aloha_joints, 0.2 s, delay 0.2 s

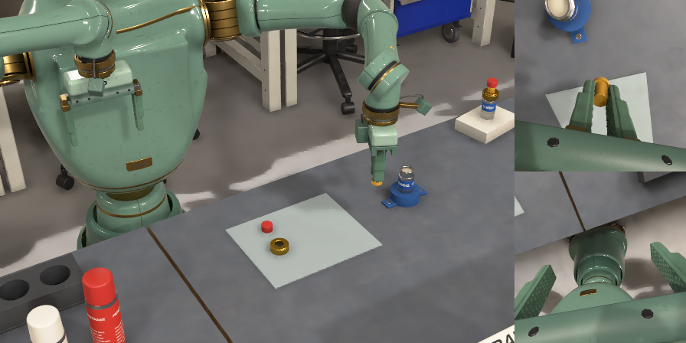R joints 133 32 -93 113 -96 112 -136, 399 -100 255, 0 0 -100, 0 -100 0, 110. L joints 114 57 -103 86 131 -107 131, 550 380 114, 0 0 -100, 93 -36 0, 15. Torso joints 254. Base. Camera 1660 -308 1004, -77 30 -56, 39 92 -3
[1.993, 0.996, -1.803, 1.496, 2.285, -1.862, 2.281, 0.13, 2.325, 0.552, -1.628, 1.974, -1.682, 1.958, -2.365, 1.00, 0.254, 0.000, 0.000, 0.000]

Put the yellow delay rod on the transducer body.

[2.015, 1.158, -1.801, 1.477, 2.291, -1.921, 2.232, 0.00, 2.325, 0.552, -1.629, 1.973, -1.682, 1.958, -2.366, 1.00, 0.254, 0.000, 0.000, 0.000]
